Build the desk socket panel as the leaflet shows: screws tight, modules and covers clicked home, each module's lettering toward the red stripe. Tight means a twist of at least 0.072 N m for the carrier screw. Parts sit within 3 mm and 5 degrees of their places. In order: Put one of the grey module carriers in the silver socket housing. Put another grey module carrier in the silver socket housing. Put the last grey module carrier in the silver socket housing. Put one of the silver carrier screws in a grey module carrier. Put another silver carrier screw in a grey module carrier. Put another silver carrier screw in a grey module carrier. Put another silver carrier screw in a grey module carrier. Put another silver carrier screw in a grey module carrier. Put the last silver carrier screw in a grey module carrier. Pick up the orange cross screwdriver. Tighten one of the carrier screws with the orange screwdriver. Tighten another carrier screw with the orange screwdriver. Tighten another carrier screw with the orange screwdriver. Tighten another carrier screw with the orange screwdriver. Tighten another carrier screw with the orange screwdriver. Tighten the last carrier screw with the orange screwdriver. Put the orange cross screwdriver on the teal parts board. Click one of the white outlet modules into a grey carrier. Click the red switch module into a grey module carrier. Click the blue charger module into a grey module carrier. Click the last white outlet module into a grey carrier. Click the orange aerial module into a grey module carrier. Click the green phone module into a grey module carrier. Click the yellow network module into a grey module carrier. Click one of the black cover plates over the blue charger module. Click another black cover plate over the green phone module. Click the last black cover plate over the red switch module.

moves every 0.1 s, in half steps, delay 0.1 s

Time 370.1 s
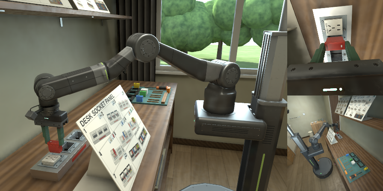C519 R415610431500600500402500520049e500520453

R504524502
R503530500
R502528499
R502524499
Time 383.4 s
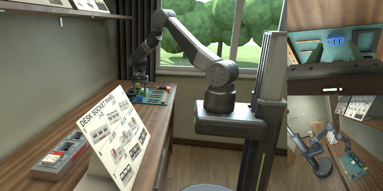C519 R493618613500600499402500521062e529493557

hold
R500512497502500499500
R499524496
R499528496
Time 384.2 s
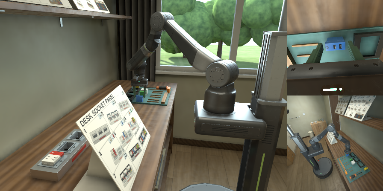C519 R493624612500600500402500521062e526497559

hold
R502498499501498502460
R502498499501498502460
R502498499500500500460
hold
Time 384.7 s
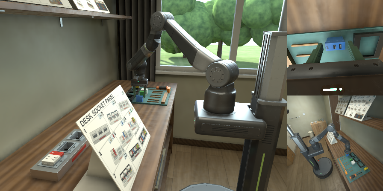C519 R493624612500600500402500520062e526497559

R500498497500500500460
R502498496500500500490
R503490498500500500490
R502448499500500500490
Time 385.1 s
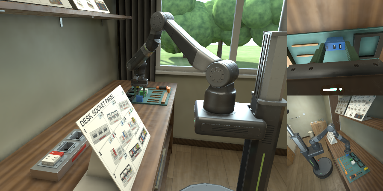C519 R493624612500600500402500520049e527496559

R497408490
R479408453
R460436415
R448468392
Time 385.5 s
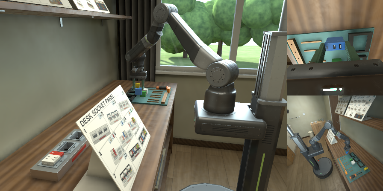C519 R490608606500600500402500520049e530487552

R445490381
R444498380
R444498380
R443498380
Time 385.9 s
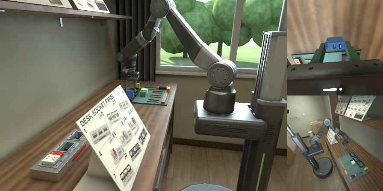C519 R477605580500600500402500520049e525481537

R442498378
R443498380
R443496380
R445496378
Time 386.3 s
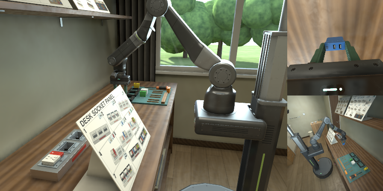C519 R464605553500600501402500520049e520480521

R445498378
R446498380
R448498379
R448498379
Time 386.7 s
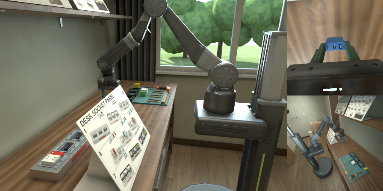C519 R452605527500600501402500520049e515481506

R448498379
R451500379
R449500378
R451498376
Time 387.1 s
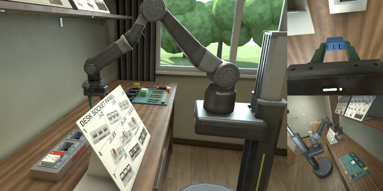C519 R440605500500600501402500520049e511485491

R452498378
R453500380
R453500380
R454500377
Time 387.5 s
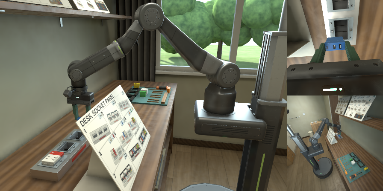C519 R429605472500600501402500520049e507493476

R456504380
R462516393
R469526413
R482526451
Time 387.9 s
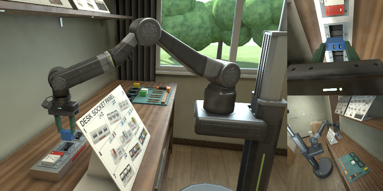C519 R420608447500600501402500520049e502507463

R495518486
hold
R502500503
hold
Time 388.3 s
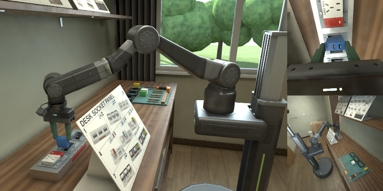C519 R418612443500600500402500520049e501513459

hold
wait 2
R502496503
R504496505
hold
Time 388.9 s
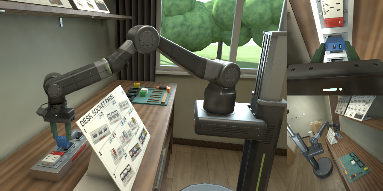C519 R418612443500600500402500520049e501513459

R502498503
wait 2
R502512503
R502526503
R502532503
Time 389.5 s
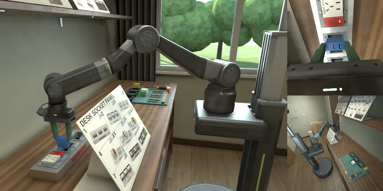C519 R418614444500600500402500520049e500515459

R504530502
R503528500500498500500
R503530500
R503526500
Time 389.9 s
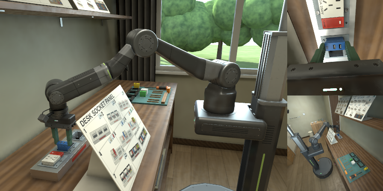C519 R418618444500600500402500520049e499517459

hold
hold
hold
R504524502
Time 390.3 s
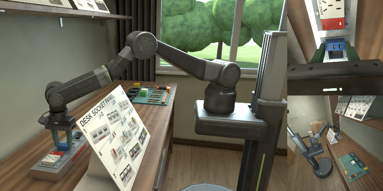C519 R418620444500600500402500520049e499519459

R504536502
R504534502
R504528502
R504514502
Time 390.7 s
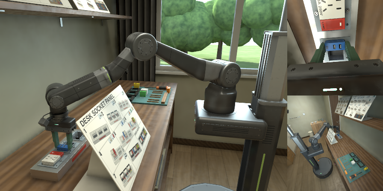C519 R418622444500600500402500520049e498520458

R504504502
R504496502
R504490502
R504488502
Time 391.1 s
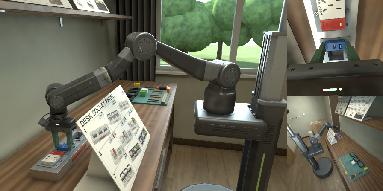C519 R418622444500600500402500520049e499519459

hold
hold
R502488503500498500510
hold
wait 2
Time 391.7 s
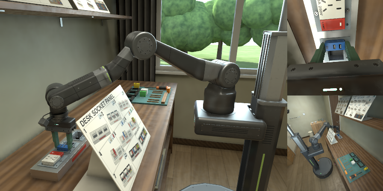C519 R418622444500600500402500520049e499519459

hold
hold
R503500500
hold
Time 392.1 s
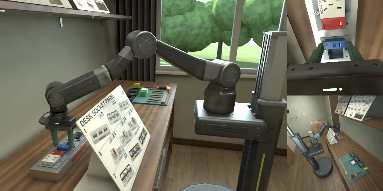C519 R418621444500600500402500519059e499518459

hold
hold
R501486502501500502503
R504474509
R520466545
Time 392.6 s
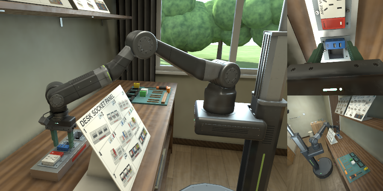C519 R418620444500600501402500519059e499518459

R534468587
R543478616
R547492625
R547500628
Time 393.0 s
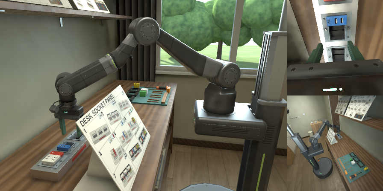C519 R425614464499600500402499519062e503502471

R548500629
R550500628
R550500628
R551500627
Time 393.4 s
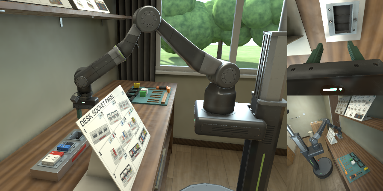C519 R434615488499600500402499519062e504495483

R551500627
R551500627500502500500
R551500627
R550500625
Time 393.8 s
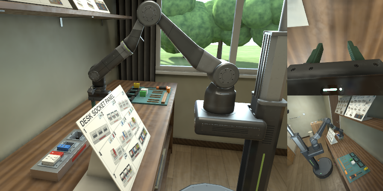C519 R445615516499600500402499520062e507489499

R550500625
R553502626
R553500626
R552500624
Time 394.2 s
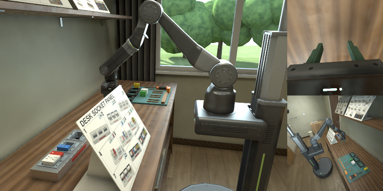C519 R456616544499600500402499520062e511487515

R552500624
R553502626
R553502626
R553502623
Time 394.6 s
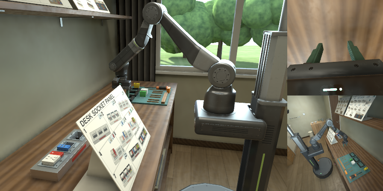C519 R467616572499600500402499520062e516488532

R553500623
R553500623
R553500623
R553500623
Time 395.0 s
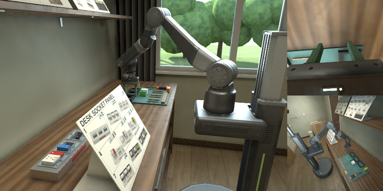C519 R481617603499600500402499520062e524494553

R553502623
R553500623
R552500621
R552500618
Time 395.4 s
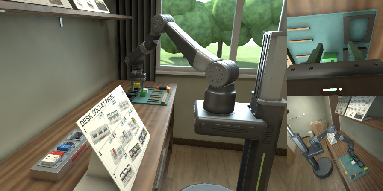C519 R492617631499600500402499520062e530504568

R549500611
R536500583
R523500550
R511498522
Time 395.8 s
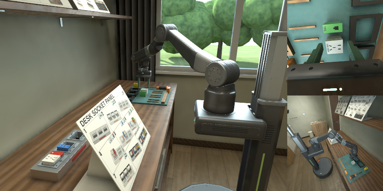C519 R501618651499600500402499520062e535513577

hold
hold
hold
hold
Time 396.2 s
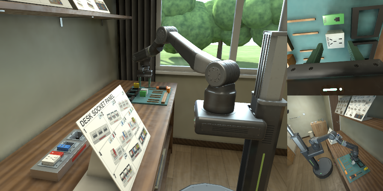C519 R502618654499600500402499520062e535515579

hold
R499498496
hold
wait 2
R502512496
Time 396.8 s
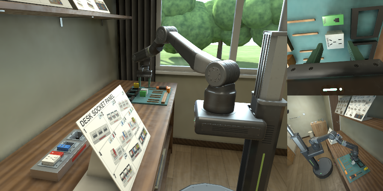C519 R502618654499600500402499520062e535515579

R501524494500502500500
R499528496
R500522497
R502512499
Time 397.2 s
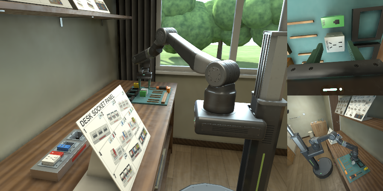C519 R501622654500600500402500521062e534518579

R502502499
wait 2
R502496499500500500460
R502498499500500500460
R502498499500500500460
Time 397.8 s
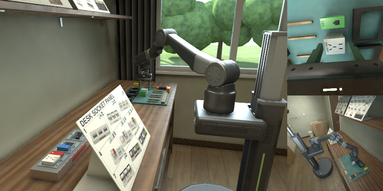C519 R501624654500600500402500521062e534519580

hold
R502498496500500500460
R502498496500500500490
R500470497500500500490
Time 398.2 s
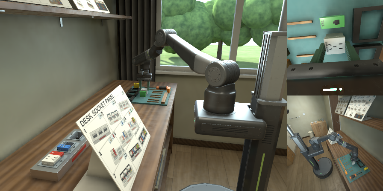C519 R502624654500600500402500521049e534519580

R500422497500500500490
R491402472
R474422427
R459454393
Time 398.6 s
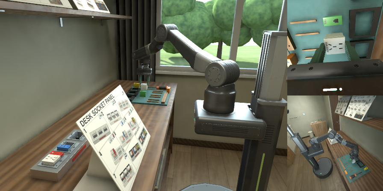C519 R500609650499600500402499521049e535505573

R451480376
R450496372500500500500
R450498372
R451498369
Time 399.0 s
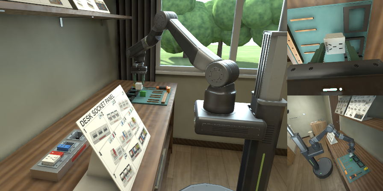C519 R490606626500600500402500521049e531494561

R451498369
R449498370
R450498372
R450498372
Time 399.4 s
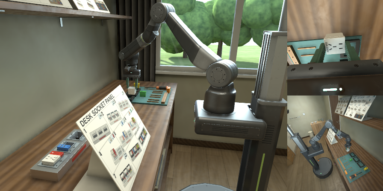C519 R479606598500600501402500521049e525486545

R449498370
R449498370
R450498372
R450498372
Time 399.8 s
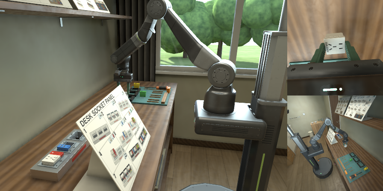C519 R467606570500600501402500521049e520482529

R452498371
R450498372
R450498372
R450500372
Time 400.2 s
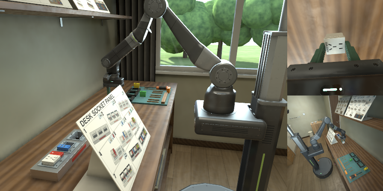C519 R456606541500600501402500521049e515481512

R450498372
R449498373
R451500374
R451498374
